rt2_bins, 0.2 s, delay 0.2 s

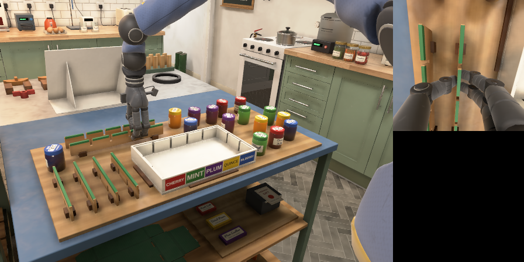R 586 -793 50, 1 0 -100, -52 85 0, 0, tips 0 -12 175, 15 10 178, -15 10 178. Base. Camera 424 172 525, -5 -90 -43, -100 3 5

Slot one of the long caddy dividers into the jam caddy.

0 112 134 147 130 129 128 254 128 128 128 128 128 128 128 128 128 128 128 128
